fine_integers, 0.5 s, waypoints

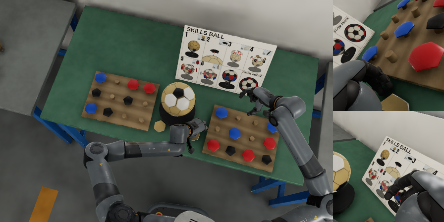R 614 -199 1051, -16 39 -91, 93 37 0, 40, tips 17 7 124, 27 85 125, 6 44 75, -13 40 67. L 535 -20 798, 1 1 -100, -71 70 0, 57, tips 17 -10 123, 27 -84 125, 6 -84 125, -13 -40 67. Base. Camera 103 66 2334, 32 4 -95, 13 -99 0
61431,-19900,105146,-15476,-22878,-3441,4033,1674,744,12350,2703,8486,12467,560,4368,7490,-1311,4031,6678,53454,-2009,79785,-12047,28887,14,5727,1696,-983,12341,2690,-8353,12463,560,-8367,12467,-1311,-4036,6715,0,0,0

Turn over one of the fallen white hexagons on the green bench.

61455,-19901,105135,-15476,-22876,-3439,4045,1687,711,12350,2719,8504,12468,560,4376,7468,-1328,4029,6689,53174,-1737,79749,-12047,28882,-7,4081,1690,-2144,12332,2682,-7771,12463,560,-7781,12408,-1311,-4036,6465,0,0,-1
